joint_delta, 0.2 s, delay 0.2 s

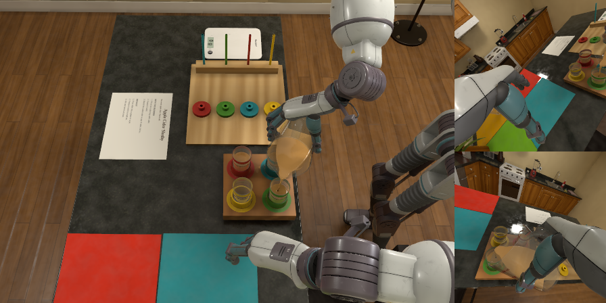R joints 126 0 -111 107 75 -73 127, 553 258 208, 4 18 -98, 97 -23 0, 104, tips 22 -11 153, 30 115 155, 6 113 155. L joints -5 100 19 89 111 -62 -18, 598 639 296, -1 -1 -100, -95 32 0, 119, tips 21 14 152, 30 -130 154, 6 -130 154. Torso joints 567. Base. Camera 660 901 1125, 6 -54 -84, -99 -12 1

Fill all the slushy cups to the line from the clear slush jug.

R498507501508491506510485t501530505i500472500m500490500 L500500500501499500501500 B500500500
